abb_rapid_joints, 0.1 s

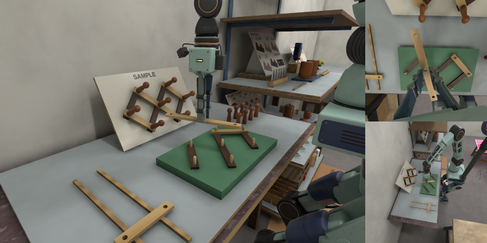R joints -35 19 0 119 0 42 18, 367 236 875, 0 0 -100, 29 -96 0, 21. Torso joints 290. Base. Camera 25 705 1073, 63 -69 -36, -74 -67 0
MoveAbsJ [-34.9,19.5,0.1,118.8,0.1,41.5,17.7], vmax, fine, tool0;
g_MoveTo 21.4;
Set_torso [290.4];
Set_base [0.0,0.0,0.0];

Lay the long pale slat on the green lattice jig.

MoveAbsJ [-32.1,16.5,1.9,123.5,-0.6,39.9,7.9], vmax, fine, tool0;
g_MoveTo 0.1;
Set_base [0.1,0.0,0.0];
